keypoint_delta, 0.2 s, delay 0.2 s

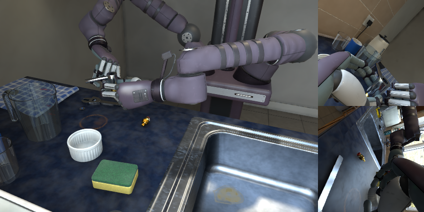R -191 346 701, -22 83 -52, 85 -9 -51, 15, tips 15 20 122, 16 64 122, 7 35 80, -9 32 71, -22 32 63. L -134 293 633, -61 23 76, 78 -1 63, 24, tips 16 -22 140, 24 -61 141, 6 -61 140, -9 -37 58, -23 -35 52. Camera 433, 1 50 86, 100 -1 0

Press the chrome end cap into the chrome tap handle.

R422519473540534567531536569t500500500i500500500m499500500r500500500l500500500 L480518508488500491512500510t502470490i498516493m500513493r500500500l500501500
